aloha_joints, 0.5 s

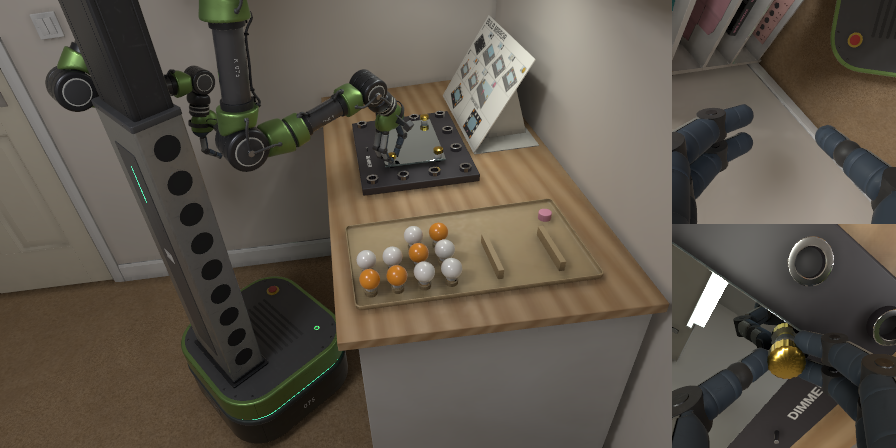R joints 11 -15 116 10 -62 165, 428 -271 865, 0 1 -100, -100 -4 0, 16, tips 0 -17 144, 12 16 146, -12 16 146. L joints -1 -51 132 0 -97 1, 164 219 842, 39 0 -92, -92 0 -39, 46, tips 0 32 145, 12 -31 147, -12 -30 147. Torso joints 692. Base. Camera -439 -1171 1594, 46 65 -61, 75 -65 -12
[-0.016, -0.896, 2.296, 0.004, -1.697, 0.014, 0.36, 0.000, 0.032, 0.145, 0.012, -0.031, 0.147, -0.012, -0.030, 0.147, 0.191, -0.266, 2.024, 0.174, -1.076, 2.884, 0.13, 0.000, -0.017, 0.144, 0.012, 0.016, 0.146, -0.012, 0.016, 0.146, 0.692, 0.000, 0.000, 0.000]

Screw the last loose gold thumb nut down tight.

[-0.017, -0.896, 2.296, 0.005, -1.697, 0.016, 0.36, 0.000, 0.033, 0.146, 0.012, -0.031, 0.147, -0.012, -0.031, 0.146, 0.343, -0.130, 1.904, 0.697, -1.628, 1.822, 0.19, 0.000, -0.022, 0.144, 0.012, 0.020, 0.146, -0.012, 0.020, 0.146, 0.692, 0.000, 0.000, 0.000]
